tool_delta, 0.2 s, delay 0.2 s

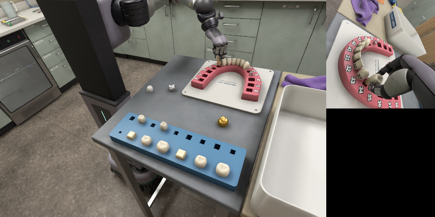R 177 395 711, -1 100 1, 42 1 -91, 9, tips 13 23 104, 13 52 105, 5 38 53, -8 36 47. Base. Camera 477, -9 67 74, 99 13 0

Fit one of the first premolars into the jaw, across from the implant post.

R499502506505500499491t501513496i502488496m500500500r500500500 B500500500
